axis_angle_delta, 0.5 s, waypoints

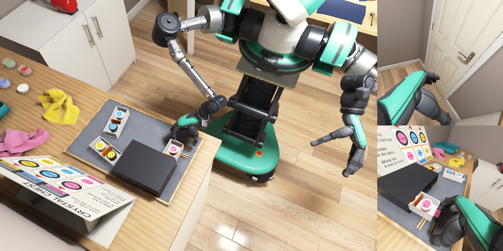R 525 -181 61, 34 10 -93, 12 -99 -6, 66, tips 15 6 125, 23 87 125, 7 87 125, -10 40 66, -22 39 59. L 499 281 293, 66 -37 -65, -36 -92 17, 96, tips 15 12 123, 21 -106 124, 4 -106 125, -13 -107 122, -28 -104 102. Base. Camera 963 56 976, -47 -24 -85, -45 89 0

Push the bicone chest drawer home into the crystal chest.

right position: 4.5 0.0 0.3; rotation: 0.03 1.00 0.00 1.9; gripper: 6.6; thumb: 0.0 0.0 0.0; index: 0.0 0.0 0.0; middle: 0.0 0.0 0.0; ring: 0.0 0.0 0.0; little: 0.0 0.0 0.0
left position: 0.1 0.0 0.0
